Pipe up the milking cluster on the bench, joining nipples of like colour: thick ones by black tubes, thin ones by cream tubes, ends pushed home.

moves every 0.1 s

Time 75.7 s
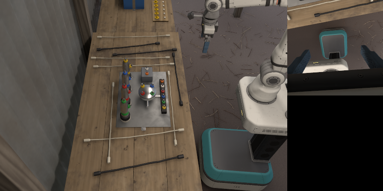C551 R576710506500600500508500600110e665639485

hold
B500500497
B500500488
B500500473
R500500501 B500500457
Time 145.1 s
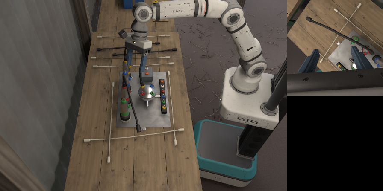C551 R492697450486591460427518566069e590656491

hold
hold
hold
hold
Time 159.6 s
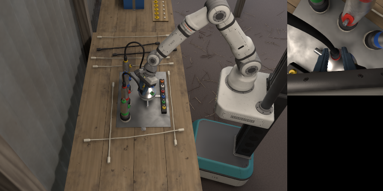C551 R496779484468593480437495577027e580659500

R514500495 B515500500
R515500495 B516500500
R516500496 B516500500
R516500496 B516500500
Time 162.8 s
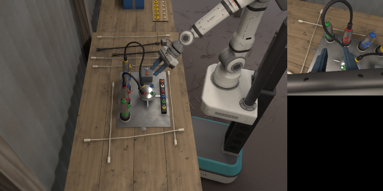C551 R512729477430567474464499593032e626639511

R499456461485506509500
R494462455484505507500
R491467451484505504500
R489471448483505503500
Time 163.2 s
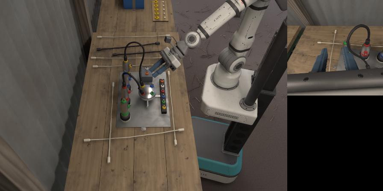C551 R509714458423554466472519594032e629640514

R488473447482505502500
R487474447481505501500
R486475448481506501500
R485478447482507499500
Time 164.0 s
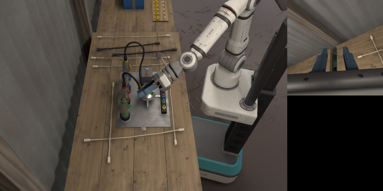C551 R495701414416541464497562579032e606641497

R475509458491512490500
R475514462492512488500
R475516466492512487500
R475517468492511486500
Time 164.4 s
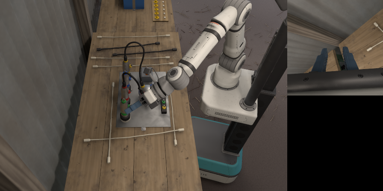C551 R484707398419553474522569569032e593647481

R476518469491510486500
R477519470490509486500
R478520472490508485500
R478522475490506485500
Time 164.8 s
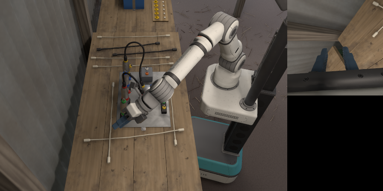C551 R475714387428565475543570557032e580657467

R479525477490505485500
R480529482490505484500
R482531486490505484500
R485533492490504483500
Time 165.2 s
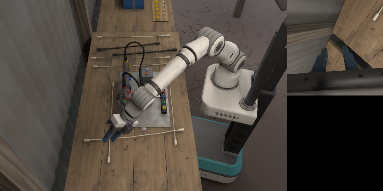C551 R466728378445577469565563542032e567670459

R488535496490503483500
R490536501491503483500
R493537505491504483500
R495536509491504483500
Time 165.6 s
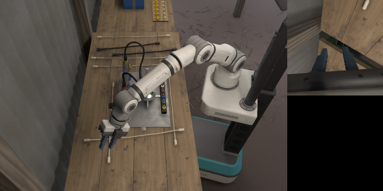C551 R462744378464584460581549530032e557680459

R496535510491503483500
R497535511491503483500
R497537512491504483500
R497537512490505484500
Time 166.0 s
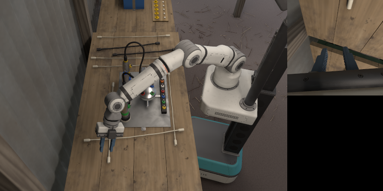C551 R461759383483585450593531520032e548688461

R497538512490505484500
R496540513490505484500
R496541514489505484500
R496540513490506486500
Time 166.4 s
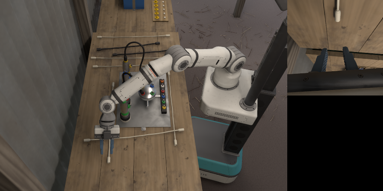C551 R459776388498578438599511510032e539698465

R497537511492506488500
R498532507494504492500
R499526504496502495500
R500515502
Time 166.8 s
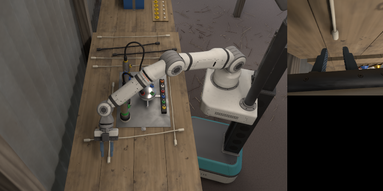C551 R458788391503573432600501505032e533708468

hold
R500499500500500500500
hold
hold
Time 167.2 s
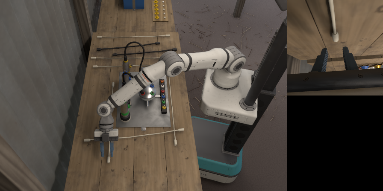C551 R458789391503573432600500504032e533709468

R502508498499500500500
R503515497497500500500
R503518498497500500500
R501514499
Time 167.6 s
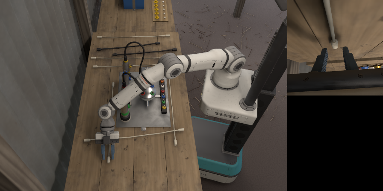C551 R459795390503571430600500504032e532712468

R501512500
R501512500
R500508500
hold
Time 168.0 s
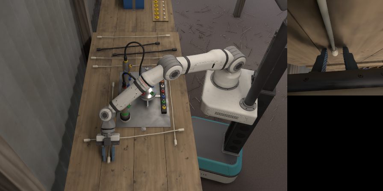C551 R459799390503571429600500504032e531714467

hold
R500500500500500500468
hold
hold
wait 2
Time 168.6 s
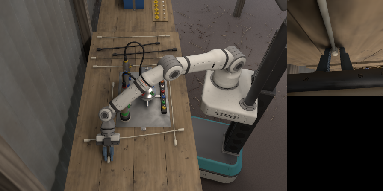C551 R459799390503571429600500504015e531715467

hold
hold
hold
R501487499500499500500
R501473497500498501500
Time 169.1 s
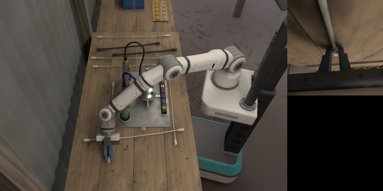C551 R459799390503571430600500504014e532714467

R504459493500496504500
R507453489500493507500
R509447486500491508500
R509446485501490509500
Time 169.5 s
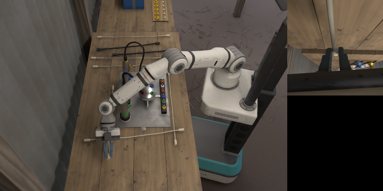C551 R461778386503571430599509514014e536702467

R509446484501489509500
R509446484501488510500
R509446485500486511500
R509446485500485511500
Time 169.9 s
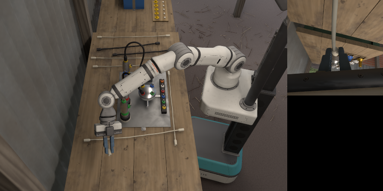C551 R465755380505573431592523531014e542694465

R510448485501485511500
R511449486501485511500
R515451488501484511500
R518454491501484511500
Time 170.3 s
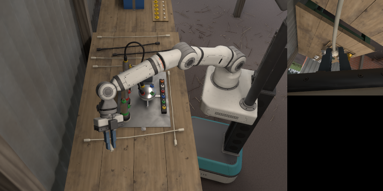C551 R470736374507574434580535548014e544692462

R522457494500484511500
R526460497500484511500
R530464500500483511500
R533468502501483511500
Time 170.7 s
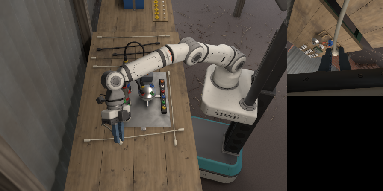C551 R481716373511576436556548567014e551683462

R536472504501484511500
R538474507500484511500
R539476509499484511500
R539479510499484511500
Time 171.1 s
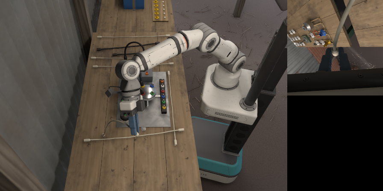C551 R497705375512578439530556577014e563668467

R539483513500484511500
R540487516499484511500
R540493521499484511500
R538499525499484512500
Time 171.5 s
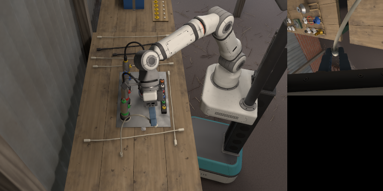C551 R514700382513579440502560580014e578654476

R535507528498485512500
R533513530498485512500
R529518532498485513500
R526522533497485513500
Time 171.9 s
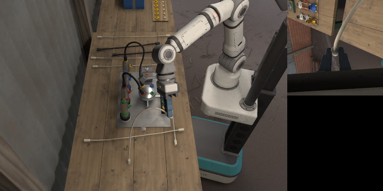C551 R528705394511579440473560575014e592645487

R524525534497486513500
R522527535497486514500
R520528536498486514500
R517529538498487514500
